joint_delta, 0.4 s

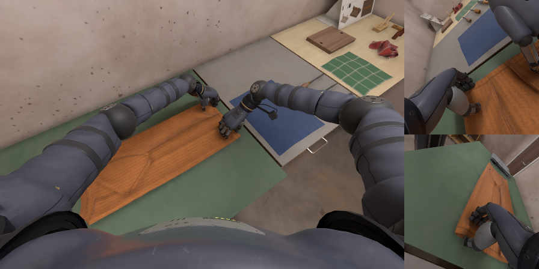R joints 67 30 -100 65 121 -65 -102, 496 -135 842, 0 0 -100, -53 85 0, 42, tips 15 19 124, 21 76 125, 4 76 125, -13 76 122, -27 78 109. L joints 60 2 -77 38 81 -40 -32, 647 -38 842, 0 0 -100, -54 84 0, 43, tips 14 -17 125, 21 -74 126, 4 -75 125, -13 -75 121, -28 -77 109. Torso joints 798. Base. Head 0 60. Camera 115 0 1492, 50 0 -87, 0 -100 0

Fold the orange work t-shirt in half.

R498497498504494506508490t500504500i500494500m500494500r500490500l500492500 L495513500517497502504485t501493500i500511500m500508500r500508500l500508500 B500500500
